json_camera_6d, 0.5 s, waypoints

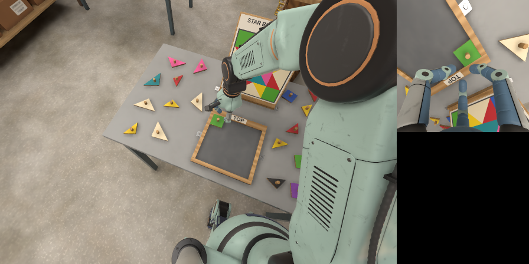R 110 -77 723, 0 39 92, -3 -92 39, 31, tips 0 -24 147, 20 12 146, -20 12 146. Base. Head 21 67. Camera 714, 0 -39 -92
{"arm": {"position": [0.110, -0.077, 0.723], "rotation": [-1.000, 0.024, -0.009, -0.026, -0.918, 0.395], "gripper": 0.031, "thumb": [0.000, -0.024, 0.147], "index": [0.020, 0.012, 0.146], "middle": [-0.020, 0.012, 0.146]}, "base": [0.000, 0.000, 0.000], "head": [0.366, 1.166]}

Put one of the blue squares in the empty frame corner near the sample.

{"arm": {"position": [0.298, -0.082, 0.719], "rotation": [-1.000, 0.011, 0.010, -0.006, -0.922, 0.388], "gripper": 0.031, "thumb": [0.000, -0.023, 0.146], "index": [0.021, 0.012, 0.146], "middle": [-0.021, 0.012, 0.146]}, "base": [0.000, 0.000, 0.000], "head": [0.366, 1.166]}
